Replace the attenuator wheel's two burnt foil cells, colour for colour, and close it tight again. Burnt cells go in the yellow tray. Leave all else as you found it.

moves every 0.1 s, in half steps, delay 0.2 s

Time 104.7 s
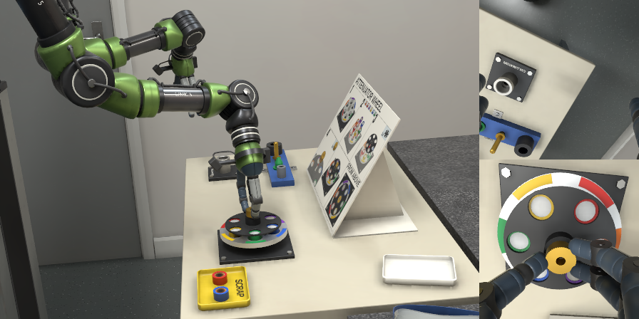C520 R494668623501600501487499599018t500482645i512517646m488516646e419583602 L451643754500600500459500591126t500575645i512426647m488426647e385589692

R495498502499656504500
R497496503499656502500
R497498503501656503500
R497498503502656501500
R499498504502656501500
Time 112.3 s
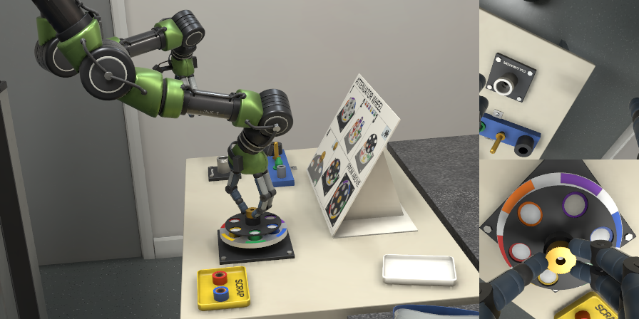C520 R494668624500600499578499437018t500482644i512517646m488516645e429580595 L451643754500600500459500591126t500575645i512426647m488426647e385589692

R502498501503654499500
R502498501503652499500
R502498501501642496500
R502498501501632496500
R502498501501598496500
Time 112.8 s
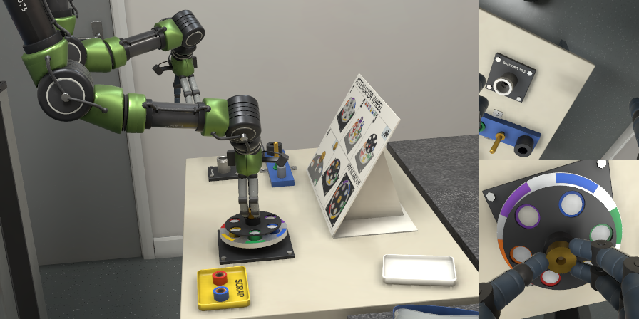C520 R494668624499600499488498401018t500482644i512517646m488517646e410587591 L451643754500600500459500591126t500575645i512426647m488426647e385589692

R502498501503556497500
Rt500513495i500489496m500490496
R500498500501506498500t500511497i500490497m500491497
Rt500512495i500488496m500490496
Rt500514494i500486495m500488495
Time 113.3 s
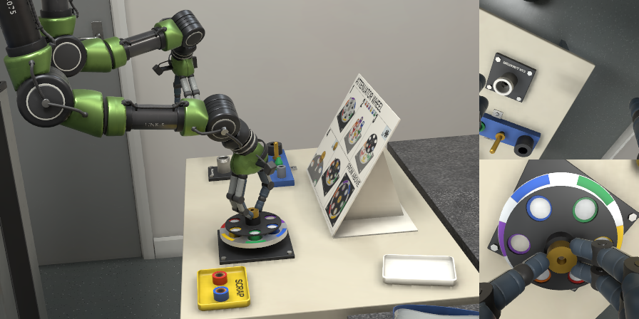C520 R495668624499600500424500435018t500483644i512518646m488517646e402589590 L451643754500600500459500591126t500575645i512426647m488426647e385589692

R500498500t500516494i500485495m500487495
Rt500510496i500490497m500491497
R500498500500502500500t500502499i500498499m500498499
R498498499500494500500t500499500i500501500m500501500
R498498499500458500500t500497500i500502500m500502500
R496498499500420500500t500496500i500503500m500503500
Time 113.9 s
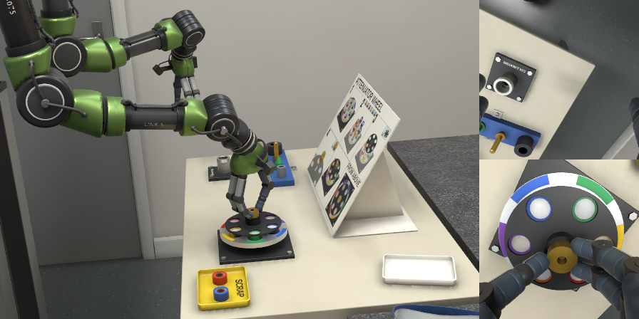C520 R495668625500600500423500436019t500482644i512519646m488518646e401589590 L451643754500600500459500591126t500575645i512426647m488426647e385589692

R496500499500386500500t500494500i500505500m500505500
R497498501502366501500t500494501m500506501
R497498501502354501500
R497498501502348501500t500497501
R496498500501346503500i500501500
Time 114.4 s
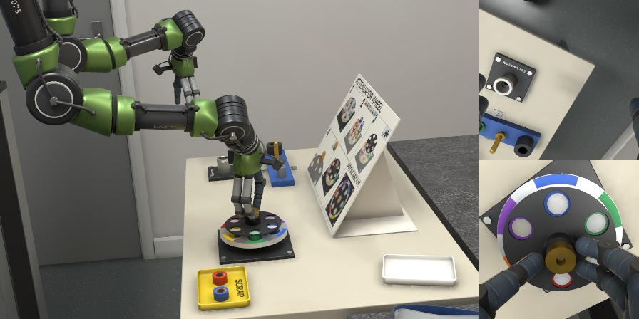C520 R494668624500600499468499405031t500476645i512524647m488523646e408588590 L451643754500600500459500591126t500575645i512426647m488426647e385589692

R494498498501344503500
R494496498500344504500
R494496498499346504500
R494496498499346504500
R494498498497346501500
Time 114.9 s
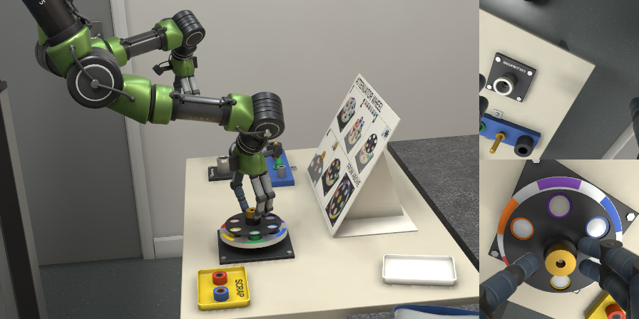C520 R494668624501600500570499429035t500473645i512526647m488526647e427581594 L451643754500600500459500591126t500575645i512426647m488426647e385589692

R494498498497344501500
R495498496497344501500
R495498496497344501500
R498496495496346500500
R500498496496346500500
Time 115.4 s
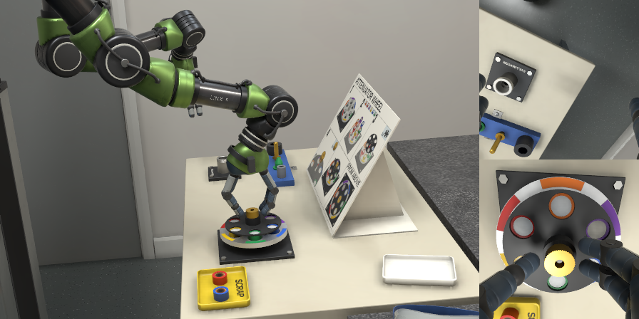C520 R494668624501600501595499531035t500473645i512526647m488526647e436575603 L451643754500600500459500591126t500575645i512426647m488426647e385589692

R500498496496346499500
R500498496496344499500
R499498497497344497500
R499498497499344497500
R499498497499344497500t500501500i500499500m500499500
